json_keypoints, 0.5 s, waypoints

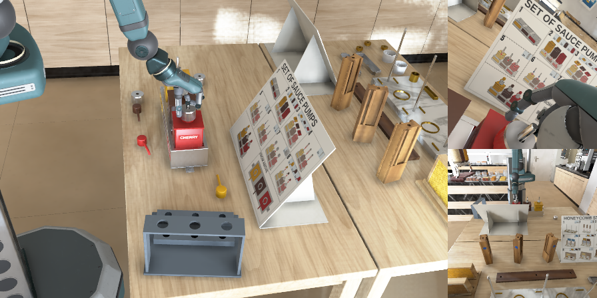R 492 -181 973, 4 6 -100, 86 -51 0, 17, tips -7 25 124, 36 69 125, 7 45 69. Base. Camera 23 -1144 1723, 41 65 -64, 88 -48 7
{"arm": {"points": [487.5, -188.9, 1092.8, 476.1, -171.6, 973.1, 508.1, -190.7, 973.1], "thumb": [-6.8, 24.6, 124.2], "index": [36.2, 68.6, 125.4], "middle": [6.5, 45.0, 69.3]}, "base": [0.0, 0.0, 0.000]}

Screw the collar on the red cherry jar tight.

{"arm": {"points": [487.5, -188.9, 1092.8, 481.4, -174.9, 973.1, 502.8, -187.6, 973.2], "thumb": [5.1, 32.7, 124.2], "index": [26.7, 60.5, 124.2], "middle": [6.5, 45.0, 68.5]}}
